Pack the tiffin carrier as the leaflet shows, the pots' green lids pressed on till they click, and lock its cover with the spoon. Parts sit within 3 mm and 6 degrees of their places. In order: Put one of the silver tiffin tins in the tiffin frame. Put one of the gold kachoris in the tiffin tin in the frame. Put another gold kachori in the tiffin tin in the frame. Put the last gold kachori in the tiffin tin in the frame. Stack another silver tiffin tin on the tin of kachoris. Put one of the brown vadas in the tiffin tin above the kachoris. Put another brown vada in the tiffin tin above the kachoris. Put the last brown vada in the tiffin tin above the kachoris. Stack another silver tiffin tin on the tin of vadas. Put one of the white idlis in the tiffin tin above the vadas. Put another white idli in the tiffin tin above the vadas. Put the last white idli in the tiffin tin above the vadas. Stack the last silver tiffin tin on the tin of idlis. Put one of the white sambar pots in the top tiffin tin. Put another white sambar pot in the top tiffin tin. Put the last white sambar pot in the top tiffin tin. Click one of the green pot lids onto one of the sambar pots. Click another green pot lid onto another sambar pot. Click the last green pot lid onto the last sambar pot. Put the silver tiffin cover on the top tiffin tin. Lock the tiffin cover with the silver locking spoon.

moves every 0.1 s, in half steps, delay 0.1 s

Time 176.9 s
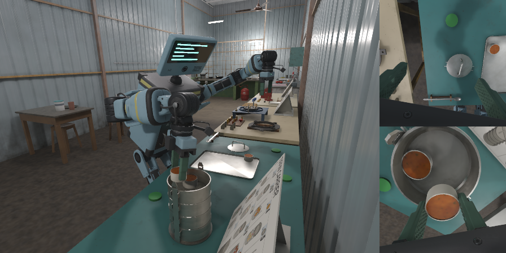C516 R488583389488599494545500410049e433538437 L616546570500600500435500424110e587524634

R500550500
R500548500
R500544500
R500532500
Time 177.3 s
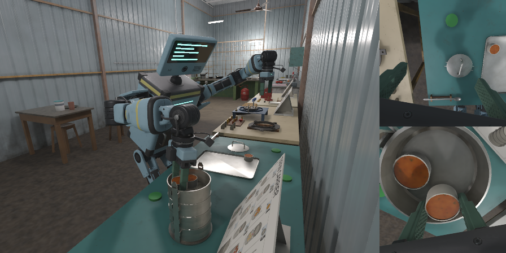C516 R489593389487599494544500410049e432542437 L616546570500600500435500424110e587524634

R502516501
R502504501
hold
hold
